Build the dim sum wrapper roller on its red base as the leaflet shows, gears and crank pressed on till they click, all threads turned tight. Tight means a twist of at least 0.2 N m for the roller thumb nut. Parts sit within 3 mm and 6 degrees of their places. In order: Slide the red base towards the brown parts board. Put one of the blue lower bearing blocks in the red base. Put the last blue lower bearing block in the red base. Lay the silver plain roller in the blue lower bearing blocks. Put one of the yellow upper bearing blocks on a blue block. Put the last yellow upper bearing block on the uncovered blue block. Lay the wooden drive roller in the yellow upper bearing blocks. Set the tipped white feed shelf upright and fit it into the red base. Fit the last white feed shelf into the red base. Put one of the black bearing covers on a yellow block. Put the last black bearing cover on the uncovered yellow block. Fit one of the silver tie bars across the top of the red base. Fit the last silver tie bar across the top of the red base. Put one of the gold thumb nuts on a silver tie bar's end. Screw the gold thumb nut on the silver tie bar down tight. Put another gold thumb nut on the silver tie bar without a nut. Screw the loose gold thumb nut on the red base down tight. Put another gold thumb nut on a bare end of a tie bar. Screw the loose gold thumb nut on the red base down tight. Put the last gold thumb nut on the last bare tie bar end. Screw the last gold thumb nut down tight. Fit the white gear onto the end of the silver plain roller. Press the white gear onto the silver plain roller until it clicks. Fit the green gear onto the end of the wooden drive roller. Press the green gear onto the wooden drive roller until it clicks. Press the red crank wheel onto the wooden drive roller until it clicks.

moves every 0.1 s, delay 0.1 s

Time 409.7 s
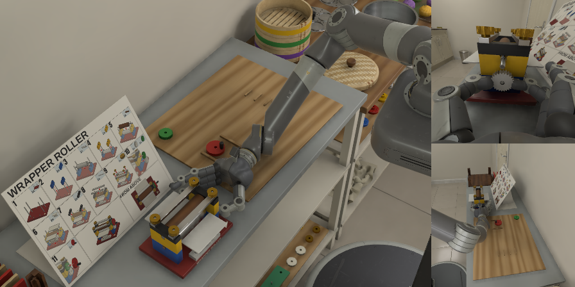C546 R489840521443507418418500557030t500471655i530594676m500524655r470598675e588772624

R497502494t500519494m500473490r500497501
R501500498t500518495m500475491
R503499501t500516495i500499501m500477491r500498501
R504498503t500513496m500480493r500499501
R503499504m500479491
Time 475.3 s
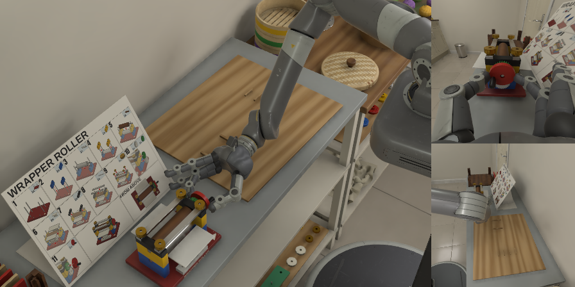C546 R488829520440519422421500561048t500461675i530607671m500533677r470606672e574743623

hold
hold
hold
R498500498t500522494i500501499m500467487r500501499
R497501496t500532490m500454478
R496501495i500499500m500453478r500500499
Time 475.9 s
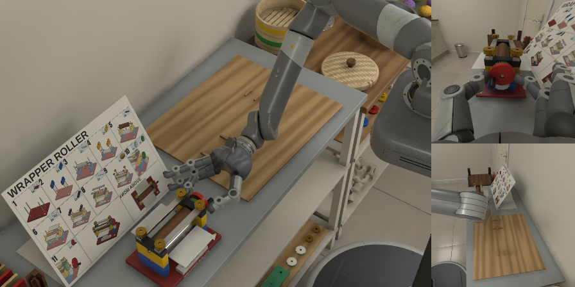C546 R488829519440519422421500561048t500461675i530606671m500532677r470606672e574743623

R496502495t500534489i500497502m500453477r500497501
R495502493i500495503m500453478r500495503
R494502492i500495503r500493504
R493503490t500534488i500498501m500455480r500494503
R492503489i500499501r500497501
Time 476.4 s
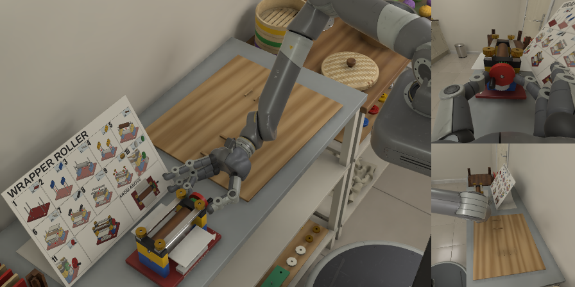C546 R487830519441519422420500561047t500462675i530602673m500532676r470600674e573744622

Ri500499500r500498501
R492503489r500497501
Ri500501499
Ri500498501
Ri500496502
Ri500497502
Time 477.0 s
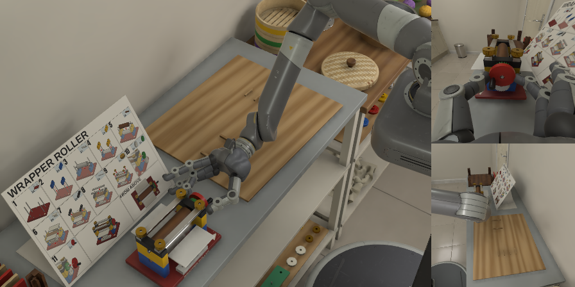C546 R487830518440519422421500561047t500462675i530601674m500532676r470595676e572744622

hold
R493502490i500499500
R493502491t500532490i500500499m500457482
R496501494t500530491m500461485
R499500498t500528492i500498501m500463487
R501500500t500526493i500496501m500465488
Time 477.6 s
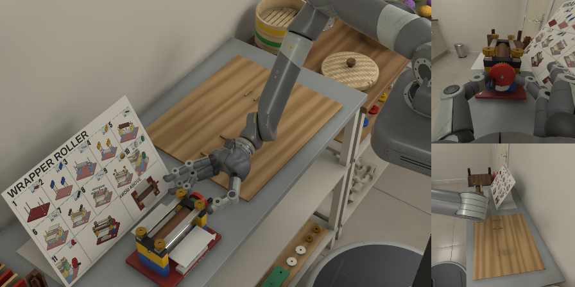C546 R487830518440519422421500561047t500462675i530598675m500532676r470595676e573744622

R502499502t500525494m500466489
R503499503t500524494i500498501m500467489
R503500504t500523494m500467489
R503500504m500468489
Rt500522494
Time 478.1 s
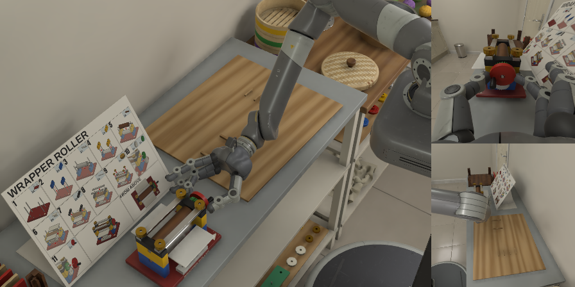C546 R488829520440519422421500561048t500462675i530595676m500533677r470595676e574743623

hold
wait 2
Rt500511498m500483496
R502500502500499501500t500501500m500499500
Rt500499500m500501500
R502500503500500500500t500498500m500502500
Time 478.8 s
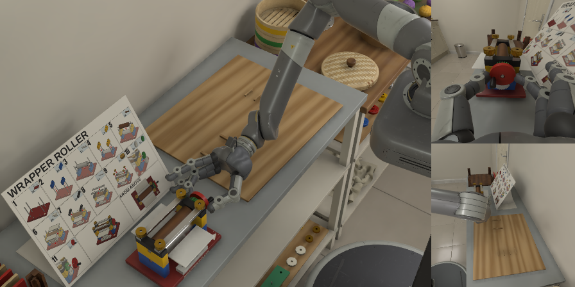C546 R488829520440518422420500561050t500461676i530595677m500534678r470595676e574744623

R507500509t500496500m500503500
R512500515t500493500i500509496m500508500r500509496
R515500520t500494500i500517491m500508500r500519490
R515498521t500496500i500523486r500523486
R514489518i500519487r500519487
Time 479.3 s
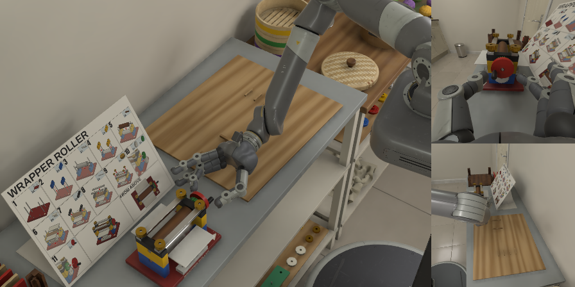C546 R493829526440519422421500561062t500456676i530602673m500541678r470603673e578741626

R511477515i500512491r500510492
R507466508i500508493r500508494
R502461502i500505495
R500467499r500504497
R500477499
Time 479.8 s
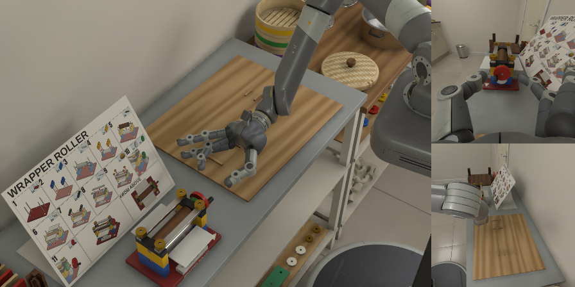C546 R498816532440519422421500561066t500454676i530622659m500543678r470623658e585727629

R499488500i500502499
hold
R500499500
hold
hold
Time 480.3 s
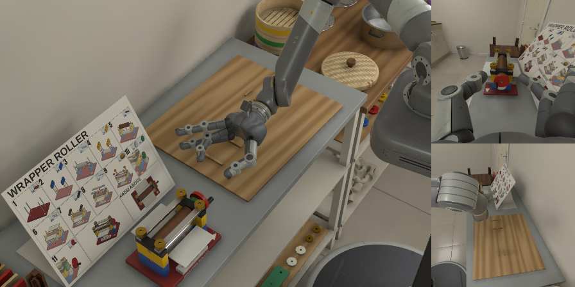C546 R497809532440519422421500561066t500454676i530625656m500543678r470624657e586721628

hold
hold
hold
hold
hold
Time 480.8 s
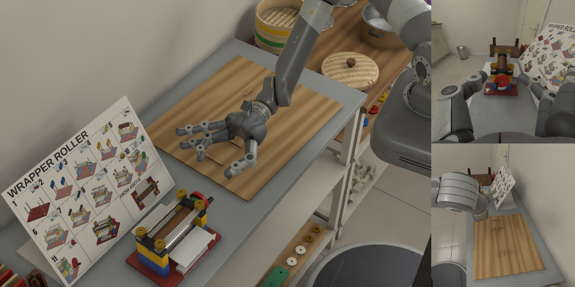C546 R498809532440519422421500561066t500454676i530625657m500543678r470624657e586721628

hold
hold
hold
hold
hold
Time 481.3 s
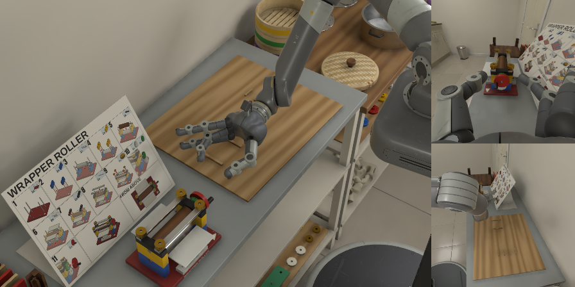C546 R498809532440519422421500561066t500454676i530625657m500543678r470624657e586721628

done
